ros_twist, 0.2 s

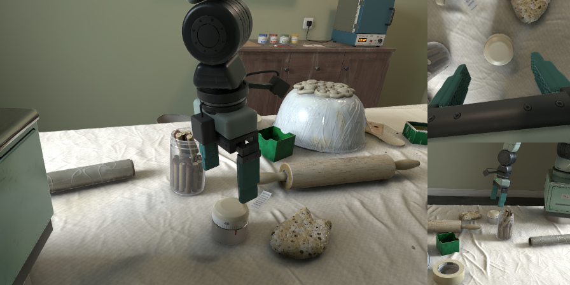R 351 163 122, 14 8 -99, 46 -89 0, 94. Camera 281 -269 384, 9 90 -43, 100 -8 6

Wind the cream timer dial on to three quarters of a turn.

twist: {linear: {x: -0.032, y: -0.022, z: 0.102}, angular: {x: 0.17, y: -0.32, z: 0.00}}
gripper: {position: 0.094}
